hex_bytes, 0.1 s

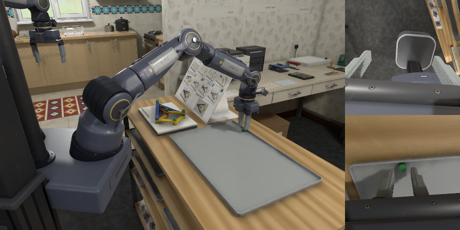R 308 497 939, 0 100 0, 41 0 -91, 29. L -533 209 1032, 0 100 0, 99 0 -14, 110. Base. Camera 536, -1 42 91, 100 2 0

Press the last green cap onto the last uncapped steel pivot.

804803847800800800BDA800800800800800800000800800800
